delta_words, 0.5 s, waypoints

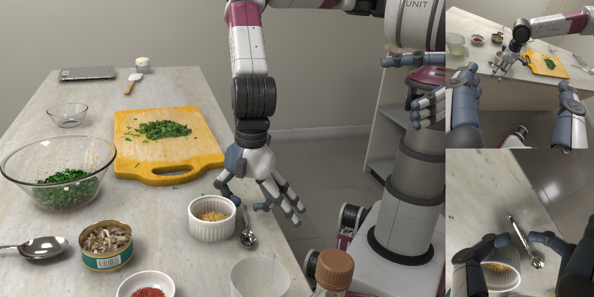R 57 455 647, 0 100 0, 93 0 -37, 25, tips 0 -22 129, 23 103 129, 0 20 131, -23 103 129. L 320 200 654, -92 39 8, -6 -32 95, 126, tips 0 76 145, 23 -74 147, 0 -74 147, -23 -74 147. Camera 473, 1 45 89, 100 -2 0

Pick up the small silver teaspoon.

R left 1 down 18 cw 1t500500500i500500500m500500500r500500500 L right 0
